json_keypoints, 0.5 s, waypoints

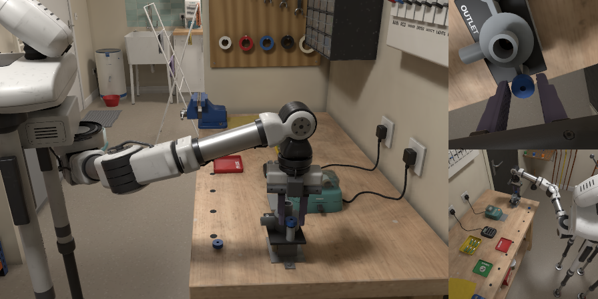R 716 -397 119, 0 0 -100, 96 -29 0, 32. Base. Camera 424 -1111 597, 18 91 -38, 98 -20 -1
{"arm": {"points": [715.7, -396.8, 238.6, 691.4, -389.2, 118.4, 741.1, -404.3, 118.7]}, "base": [0.0, 0.0, 0.000]}

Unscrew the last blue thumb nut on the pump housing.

{"arm": {"points": [716.1, -397.5, 238.5, 714.3, -371.0, 118.6, 717.9, -422.8, 118.4]}}
